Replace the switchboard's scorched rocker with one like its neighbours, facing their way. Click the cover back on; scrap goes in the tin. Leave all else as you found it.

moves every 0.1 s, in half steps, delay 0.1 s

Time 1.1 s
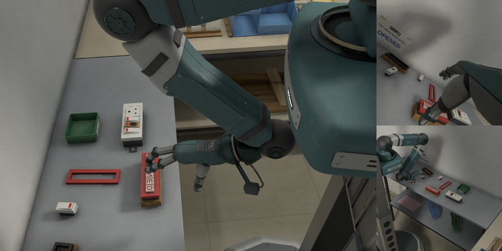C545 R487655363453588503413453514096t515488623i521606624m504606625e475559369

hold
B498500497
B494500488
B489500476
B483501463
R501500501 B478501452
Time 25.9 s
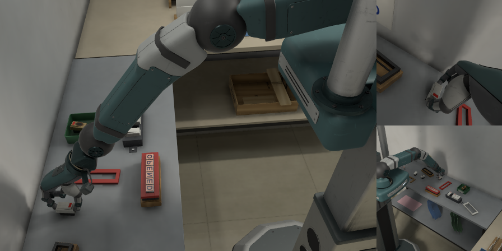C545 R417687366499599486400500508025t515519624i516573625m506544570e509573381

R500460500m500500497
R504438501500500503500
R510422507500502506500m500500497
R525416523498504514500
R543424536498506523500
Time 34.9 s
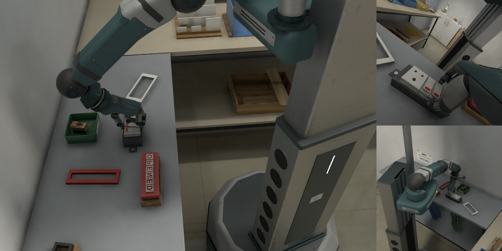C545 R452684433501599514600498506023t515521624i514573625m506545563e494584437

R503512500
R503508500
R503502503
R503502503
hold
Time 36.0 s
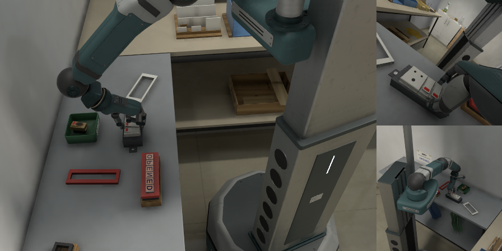C545 R452683432500599514600499506027t516517624i514575626m506545563e493579437

R500462503501502501500t500498500i501503500m500499505
R500440508508514510500t500496500i501504500m500499507
R504430517514528518500i501503500m500500506
R504444528521544527500i500503500m500500505
R505468537527558533500i500502500m500500504
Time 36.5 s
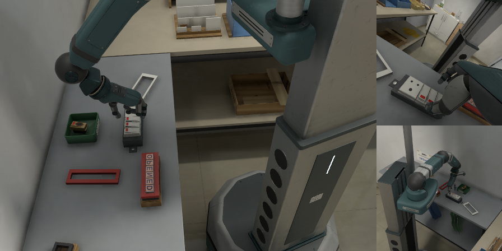C545 R452672434495598519600506497036t515511624i515582625m506543570e492562437

R505488539527566535500
R503498538523570534500t500499500i500501500
R502502540522570533500i500501500
R499502540517572532500t500499500i500502500
R499500540514574532500
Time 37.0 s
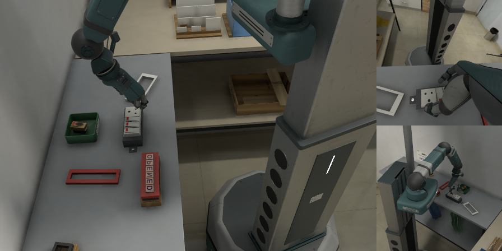C545 R453668446487586549571543444039t515509624i515584625m506543574e493543444

R499500540512574532500t500498500
R499500540509574529500
R499500540506576529500i500501500
R498500541503576530500
R498500541500576530500t499499500i500501500
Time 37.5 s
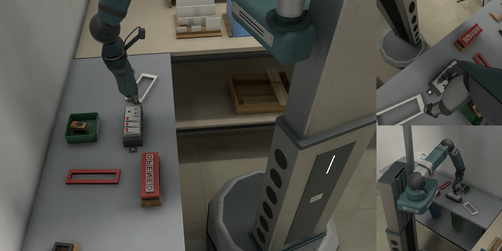C545 R453668456500580560514560421041t516508624i515585625m506543574e494536450

R498500541499576528500i500501500
R498498541494576527500t500499500i500502500
R499498543492576527500t500499500i500501500
R501498544490576529500t500499500i500501500
R501498544487574529500t500499500
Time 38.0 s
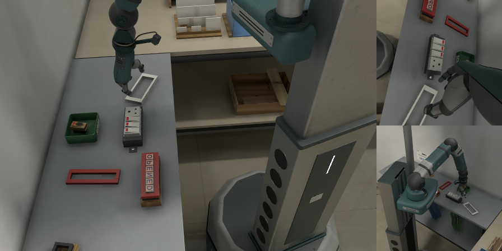C545 R453668468521585548440550437044t515507624i515587625m506543574e497529462

R502498545485574529500t500498500i500501500
R502498545483574531500
R502498545480572531500i500502500
R504502547479570532500i500501500
R507510546478568534500t500499500i500501500
